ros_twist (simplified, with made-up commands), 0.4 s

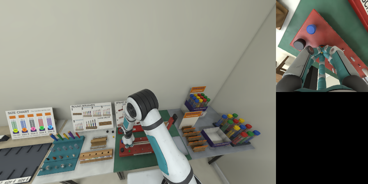R 423 213 82, 0 0 -100, -19 -98 1, 8, tips 0 -12 147, 11 -4 147, 7 10 147, -7 10 147, -11 -4 147. Base. Camera 29 179 956, 80 -9 -59, -11 -99 0

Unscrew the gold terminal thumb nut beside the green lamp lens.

twist: {linear: {x: -0.001, y: -0.001, z: -0.018}, angular: {x: 0.00, y: 0.00, z: 1.01}}
gripper: {position: 0.005}
thumb: {thumb_x: 0.000, thumb_y: 0.000, thumb_z: 0.000}
index: {index_x: 0.000, index_y: 0.000, index_z: 0.000}
middle: {middle_x: 0.000, middle_y: 0.000, middle_z: 0.000}
ring: {ring_x: 0.000, ring_y: 0.000, ring_z: 0.000}
little: {little_x: 0.000, little_y: 0.000, little_z: 0.000}
cmd_vel: {linear: {x: 0.000, y: 0.000}, angular: {z: 0.000}}
